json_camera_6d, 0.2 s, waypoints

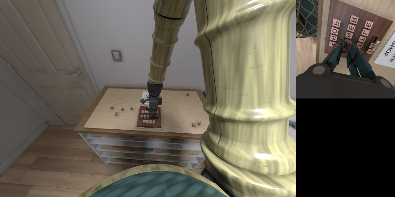R 36 102 694, -1 76 65, 7 -65 75, 19. Head -22 41. Camera 621, 0 -75 -66
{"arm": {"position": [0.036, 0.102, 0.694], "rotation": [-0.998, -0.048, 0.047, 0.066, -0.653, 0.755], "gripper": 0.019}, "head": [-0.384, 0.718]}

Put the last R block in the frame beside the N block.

{"arm": {"position": [0.035, 0.101, 0.694], "rotation": [-0.998, -0.042, 0.047, 0.063, -0.651, 0.756], "gripper": 0.000}, "head": [-0.381, 0.718]}
